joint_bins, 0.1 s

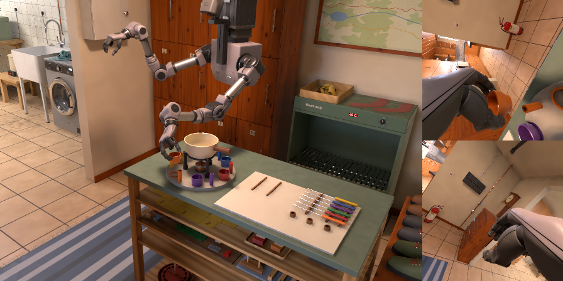R joints 60 26 100 28 -95 0, 644 -406 501, 46 -2 -89, 89 9 45, 30, tips 15 25 125, 22 69 125, 5 70 125, -11 40 66, -27 38 59. L joints 47 2 54 -40 -73 2, 676 424 165, -20 60 -77, -96 -26 5, 50, tips 15 -13 125, 23 -78 125, 5 -78 125, -12 -43 55, -28 -40 51. Torso joints 731. Base. Camera 1432 1767 931, -53 -74 -41, -82 57 3

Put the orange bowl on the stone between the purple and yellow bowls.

128 128 128 128 128 128 79 128 128 128 128 128 128 128 128 128 128 128 128 128 128 128 121 122 128 121 130 135 94 128 128 128 128 128 128 128 128 128 128 128 128 128 128 128 128 128 128 128
